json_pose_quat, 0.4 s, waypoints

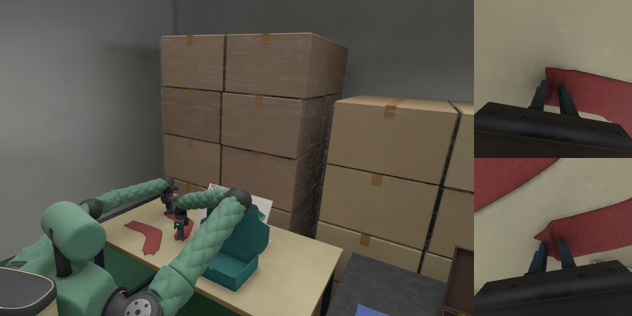R 822 -50 14, 0 0 -100, 99 13 0, 23. L 1083 136 15, 8 -3 -100, -46 -89 -1, 24. Base. Camera -570 -637 926, 94 19 -28, 21 -98 5
{"right": {"position": [0.822, -0.050, 0.014], "rotation": [0.002, 0.659, 0.752, 0.000], "gripper": 0.023}, "left": {"position": [1.083, 0.136, 0.015], "rotation": [0.008, 0.971, -0.236, 0.042], "gripper": 0.024}, "base": [0.000, 0.000, 0.000]}

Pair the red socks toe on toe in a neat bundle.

{"right": {"position": [0.829, -0.049, 0.014], "rotation": [0.000, 0.659, 0.752, 0.000], "gripper": 0.004}, "left": {"position": [1.079, 0.128, 0.014], "rotation": [0.010, 0.971, -0.236, 0.038], "gripper": 0.006}}
